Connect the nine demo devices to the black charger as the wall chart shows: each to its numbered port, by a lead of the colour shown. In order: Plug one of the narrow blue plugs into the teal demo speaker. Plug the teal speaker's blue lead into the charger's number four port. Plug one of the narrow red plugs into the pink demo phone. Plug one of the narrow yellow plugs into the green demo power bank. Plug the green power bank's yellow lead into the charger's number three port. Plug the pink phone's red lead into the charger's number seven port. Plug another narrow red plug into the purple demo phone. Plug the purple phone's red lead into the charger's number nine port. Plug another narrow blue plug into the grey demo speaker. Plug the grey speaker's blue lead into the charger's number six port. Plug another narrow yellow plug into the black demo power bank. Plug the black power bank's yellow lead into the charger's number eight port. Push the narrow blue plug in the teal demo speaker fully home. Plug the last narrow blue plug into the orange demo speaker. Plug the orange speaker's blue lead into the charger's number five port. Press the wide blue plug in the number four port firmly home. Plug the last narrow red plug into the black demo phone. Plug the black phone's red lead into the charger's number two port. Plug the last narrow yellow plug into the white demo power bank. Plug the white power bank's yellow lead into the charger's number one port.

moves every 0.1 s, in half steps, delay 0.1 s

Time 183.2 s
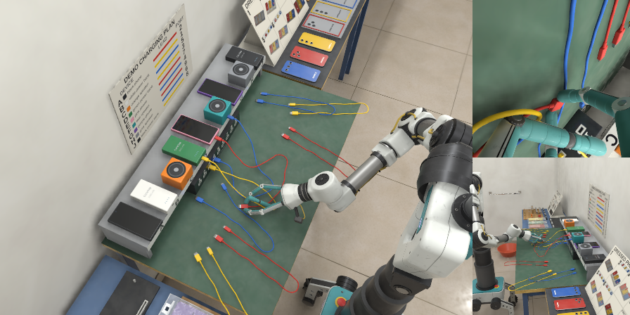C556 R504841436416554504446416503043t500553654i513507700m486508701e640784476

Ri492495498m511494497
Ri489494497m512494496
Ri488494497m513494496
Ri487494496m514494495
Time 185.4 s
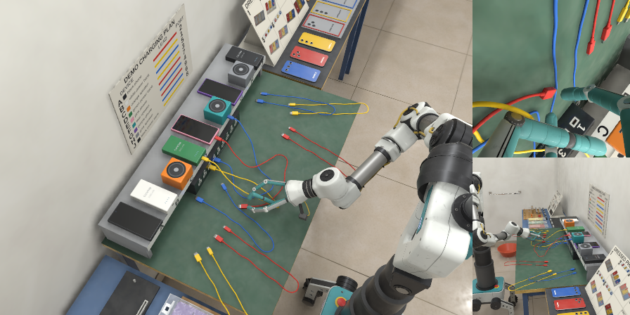C556 R508832435416555504446416503050t500553654i517510700m483510699e643779480

Re511486509
hold
hold
hold
hold
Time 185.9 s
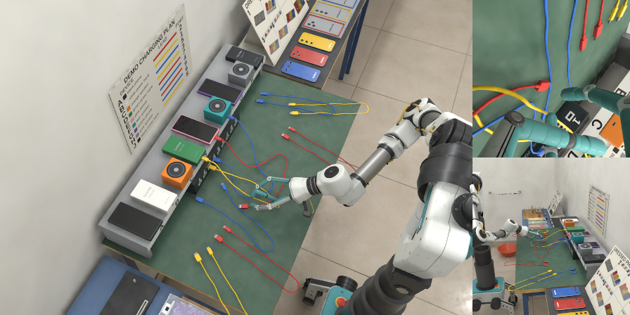C556 R509830435416555504446416503050t500553654i517510700m483510699e644778481

R494506485501494502500
R487514475501486502500
R481526472500484500500
R477534477500488500500
R478534496
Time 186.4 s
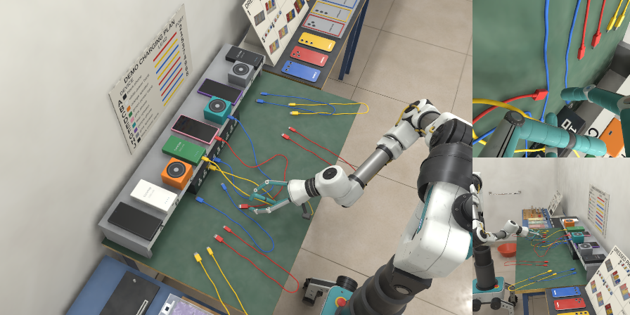C556 R507833432416554499446416499050t500553654i517510700m483510699e641780480

R482528512
R486516526500498500500
R490510528
R495510521
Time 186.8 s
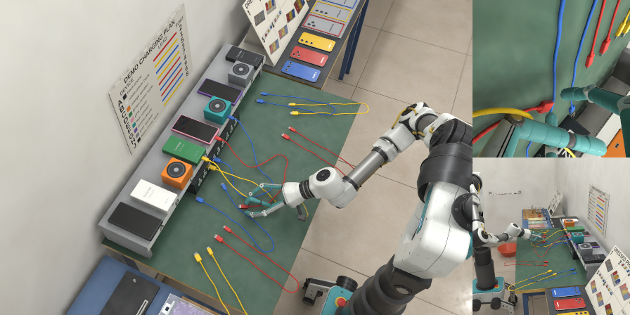C556 R504838434416554497446416498050t500553654i517510700m483510699e641780480

R498514508
R501512502
hold
hold
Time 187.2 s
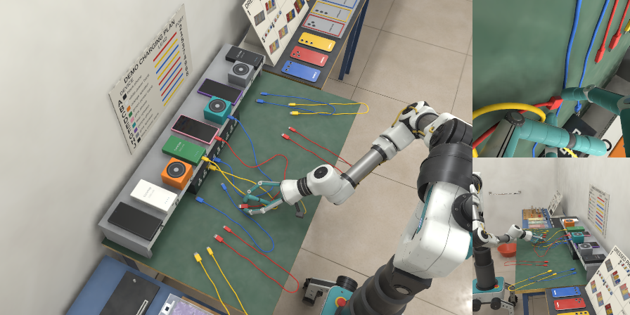C556 R503841436416554497446416498050t500553654i517510700m483510699e641780480

hold
Ri492495500m508496500
hold
hold
Ri494497499m506496499
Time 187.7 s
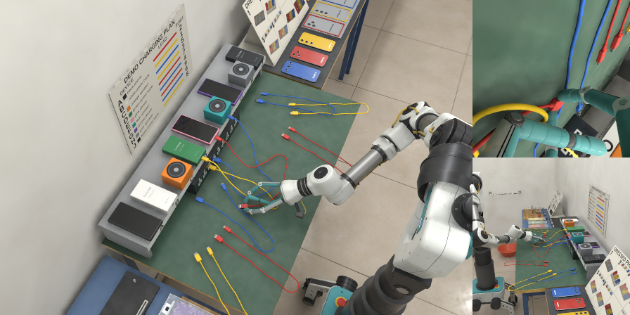C556 R503840436416554497446416498043t500553654i513507700m487507700e641780480

Ri491496498m510495498
Ri488495497m511495498
Ri486494495m513495496
Ri485495495m515495495
Ri485496495m515496495
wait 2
R506484498e502486513
R514466495e507476522
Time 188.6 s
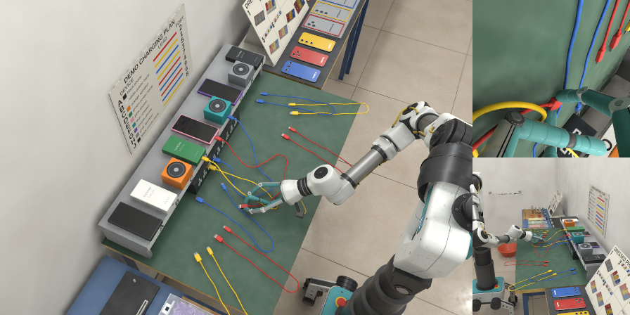C556 R504840436416554497446416498040t500553654i512505701m488505701e641780480

R530446491e518466526
R545438488e531460525
R553434495500506500500e539460522
R552436508500514500500e541464518
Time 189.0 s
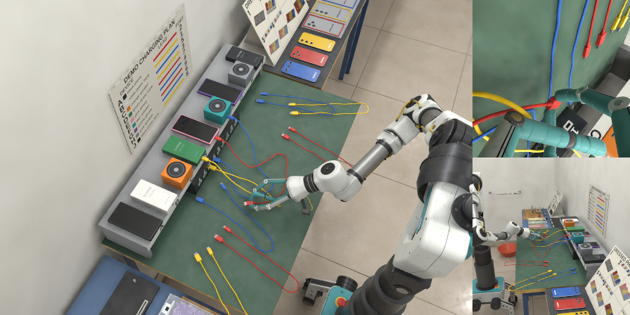C556 R510830435416554498446416499040t500553654i512505701m488505701e645774484

R540450531500524500500e534474511
R527464550500530500500
R515478560500534500500
R509480566501534502500
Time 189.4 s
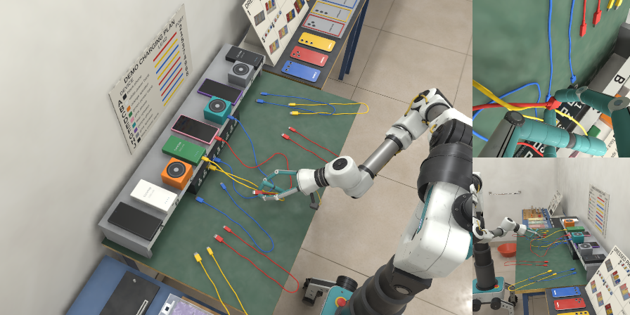C556 R516823444417555510446416508040t500553654i512505701m488505701e649771485

R507482570503536501500
R506482576503534501500
R500484582500530500500e502484511
R496484590500524500500e502470521
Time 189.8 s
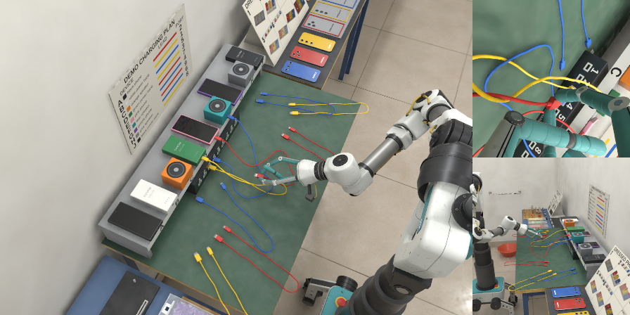C556 R517821458420554527449416518040t500553654i512505701m488505701e650771485

R489486594500518500500
R486488597502514499500
R478494592502512499500
R469500586
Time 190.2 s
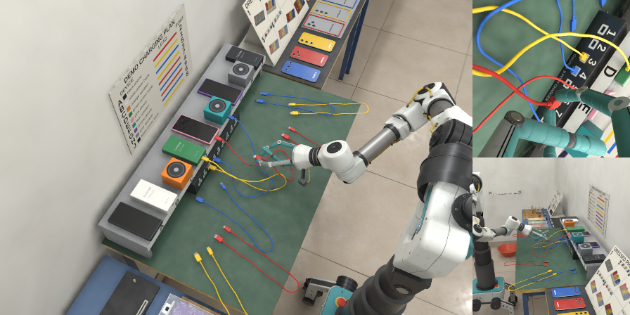C556 R515819475424555534450416522040t500553654i512505701m488505701e650766489

R455514572501506502500
R443526558
R434538545500502500500e457526493
R432540539
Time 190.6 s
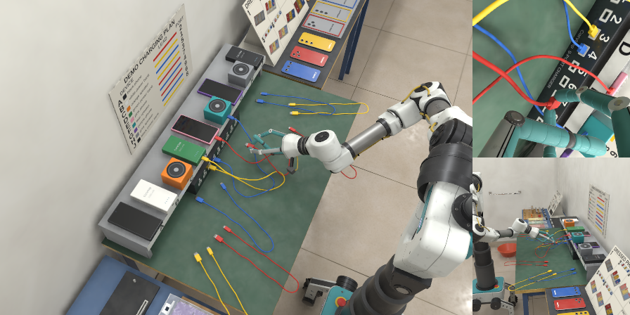C556 R506824487424554536451416523040t500553654i512505701m488505701e645768488

R442538542
R454536546
R468528549
R479522544
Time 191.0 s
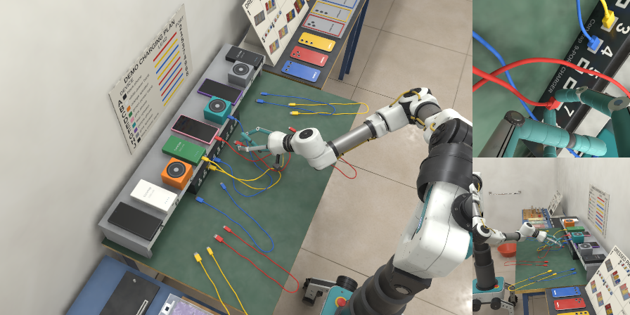C556 R497831496425554537451416524040t500553654i512505701m488505701e638772487

R489512530
hold
hold
hold
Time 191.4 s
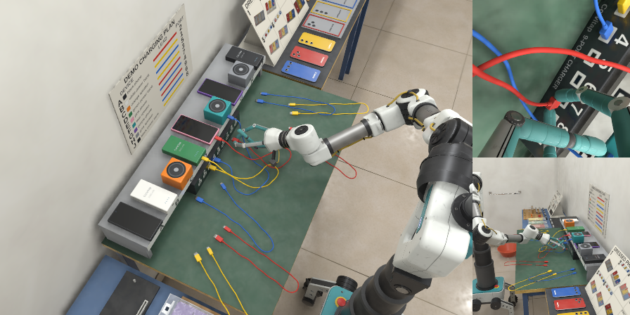C556 R495832500424554537451416524040t500553654i512505701m488505701e637772487

R494496499502502499500
R487496499503502498500
R484496501503502498500
R487496502502502499500
R491498504
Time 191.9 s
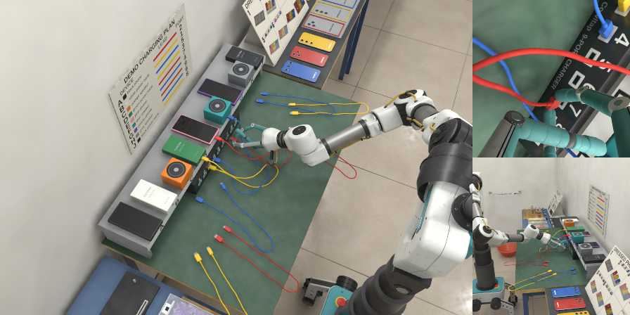C556 R493832500425555538450416523040t500553654i512505701m488505701e634773486

R493498505
R492498506
R489496505
R487496506
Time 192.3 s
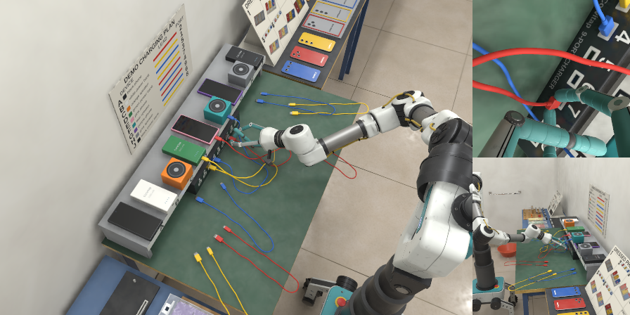C556 R492832501426555539450416523040t500553654i512504700m488504700e633774486

R486496505
hold
hold
R499498498
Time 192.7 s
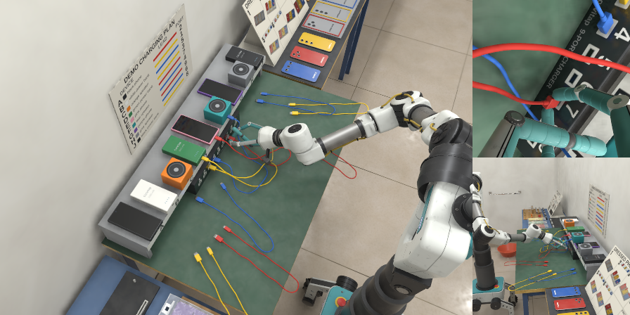C556 R491832502426555538450416523039t500553654i512501699m488501700e632774486

R504498495
R504498495
hold
hold
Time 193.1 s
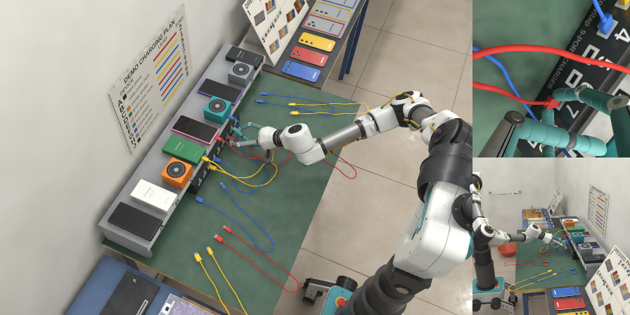C556 R491832502426555539450416523039t500553654i512502700m488502700e633774486

Ri505503500m495503500
Ri508504500m492504500
Ri507504499m493504499
Ri504503500m496503500
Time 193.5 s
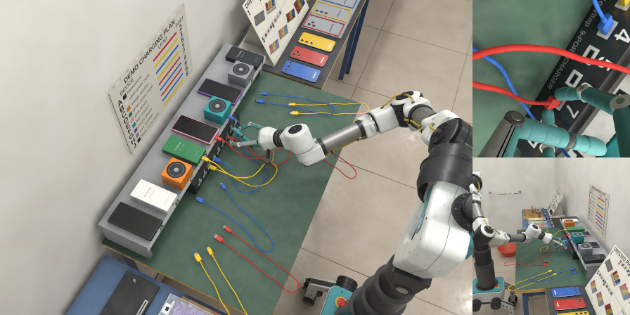C556 R491832502426555539450416523047t500553654i517505700m483505700e633774486

Ri498502500m502502500
Rm503502500
Ri497501500m503501500
hold
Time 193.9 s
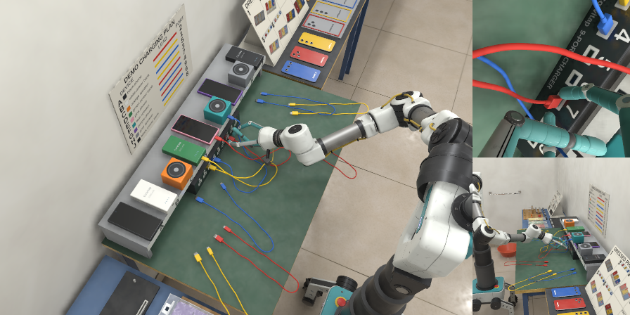C556 R491832502426555538450416523047t500553654i517508700m483508699e633774486

Rm501501500
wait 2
R510498493499500498500e506488508
R516500491496500498500
R518502490496498498500
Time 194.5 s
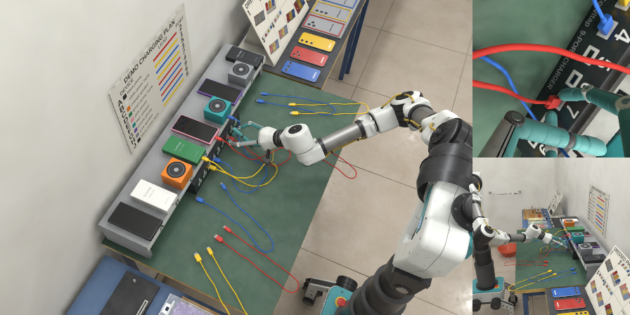C556 R492833501426555538450417524046t500553654i516508700m485509699e633773487

R516506491496498498500
R510506493
R505502494499500498500
hold
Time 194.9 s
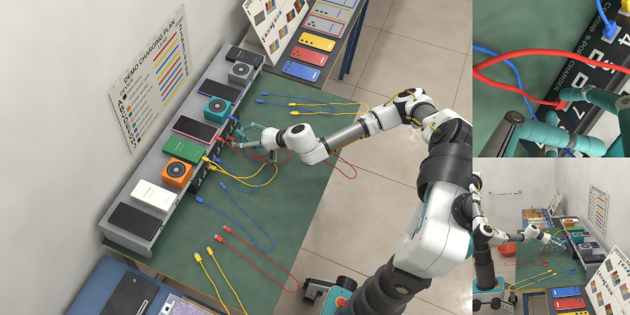C556 R494834500426557536449418525046t500553654i516508700m485509699e635772487

hold
hold
Ri493497498m506496498
hold
Ri494497499m506497499
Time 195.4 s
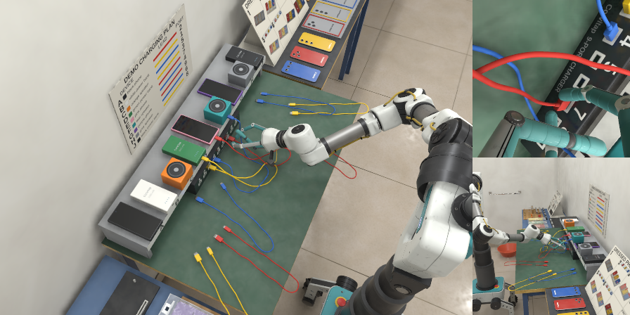C556 R494834500427557537449418525041t500553654i512507698m488507698e634772487

Ri495497499m505497499
hold
Rm506498499
Rm506499499
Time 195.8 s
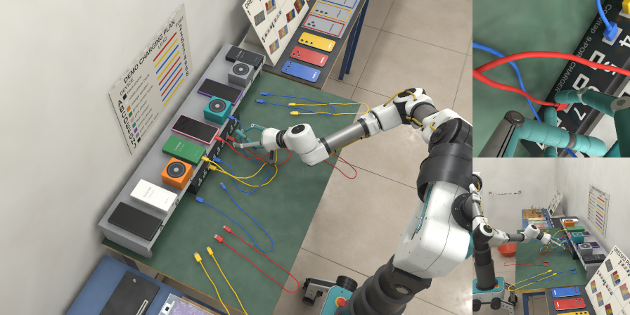C556 R494834500427557537449418525038t500553654i511505699m490504698e634772487

hold
hold
R498494501500498500500
R495492503
R492490506
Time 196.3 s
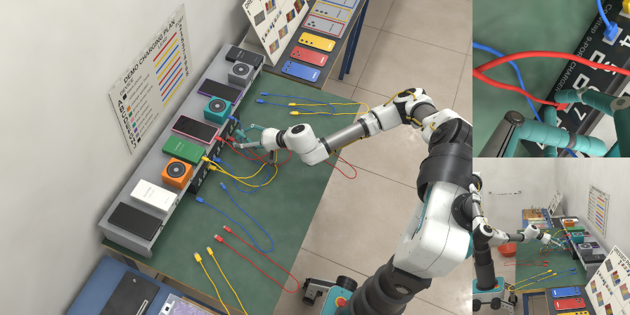C556 R494834500426557536448418525038t500553654i511504699m491504699e634771488

R489490505i494501499m504502499
R486490507m503504500
R484490509i495504500
R481488511
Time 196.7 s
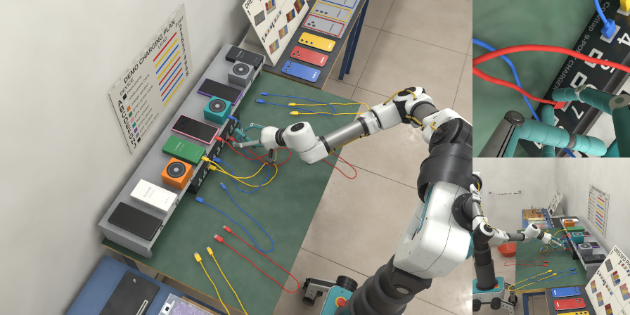C556 R493833501426558536448418525037t500553654i511500698m490500698e634771488

R479488512
hold
hold
R489494505i497506501
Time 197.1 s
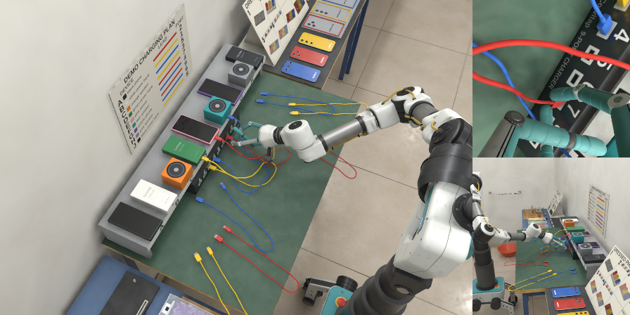C556 R492832501426558535448418525037t500553654i511498697m490499697e632771488

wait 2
R496498501i497507501m503508501
R501500497
R507504495
R510504493
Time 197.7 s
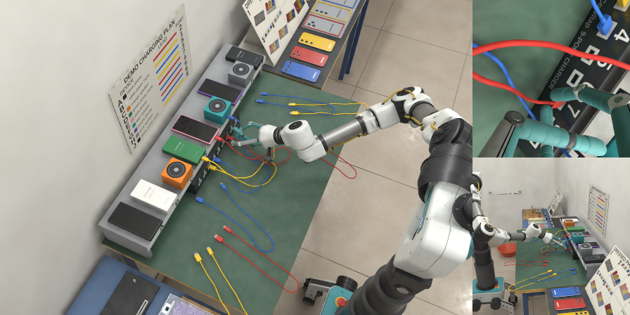C556 R492833501426558536448418525037t500553654i511501698m490501698e633771488

R507502493
Ri496501499m504502499
Ri496501499m504500499
hold
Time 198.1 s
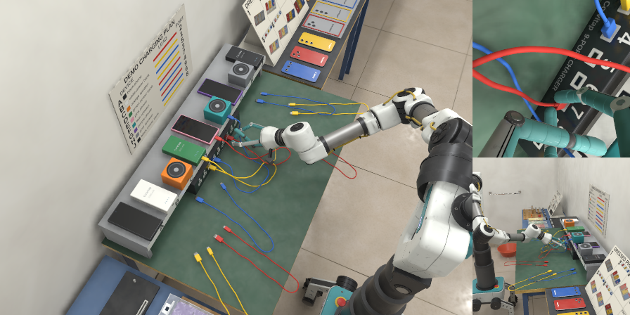C556 R493833501426557536448418525039t500553654i510505699m489505699e634772487

Ri496501500m505499499
Ri496502500
Ri507504499m493504499
Ri506503498m495503498
Ri506502498m494503498
Ri504502501m496502501
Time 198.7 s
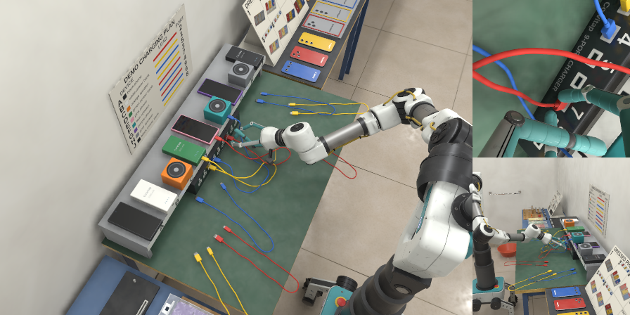C556 R493833500426557536448418525046t500553654i516508697m484508697e634772487

Ri502501502m498502502
hold
Ri499500501
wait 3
R518484490
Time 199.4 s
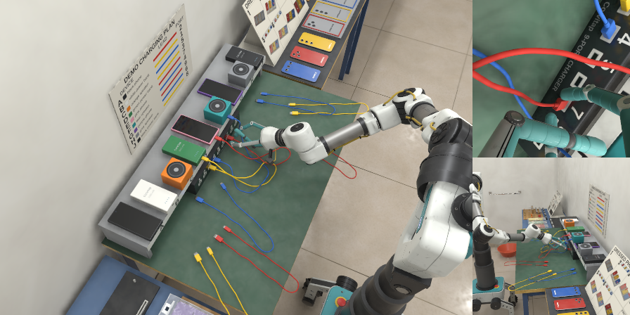C556 R493833501426557536448418525049t500553654i517510699m482510699e634772487

R538470481
R560452471
R576440465e564444526
R587438465
